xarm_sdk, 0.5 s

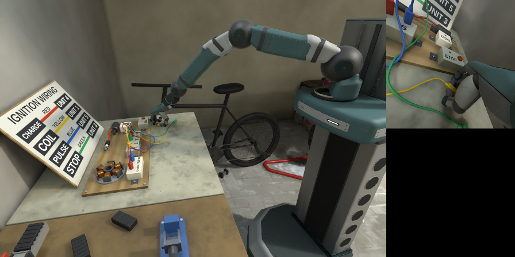R 626 -446 817, 3 1 -100, 75 -66 2, 3, tips 18 33 105, 19 58 107, 6 44 73. Base. Camera 727 556 1327, -24 -85 -47, -96 29 -5
arm.set_servo_cartesian([626.0, -446.2, 817.4, 179.1, -1.4, 48.6])
arm.set_gripper_position(26)
arm.move_thumb(17.8, 33.0, 105.3)
arm.move_index(18.7, 58.2, 106.6)
arm.move_middle(6.1, 43.6, 72.6)
base.move(0.0, 0.0, 0.0)

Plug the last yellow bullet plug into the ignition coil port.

arm.set_servo_cartesian([624.6, -447.5, 817.0, 179.0, 11.4, 65.3])
arm.set_gripper_position(0)
arm.move_thumb(18.2, 35.1, 105.5)
arm.move_index(19.0, 55.5, 106.9)
arm.move_middle(6.2, 43.7, 67.4)
base.move(-0.1, 0.0, 0.0)
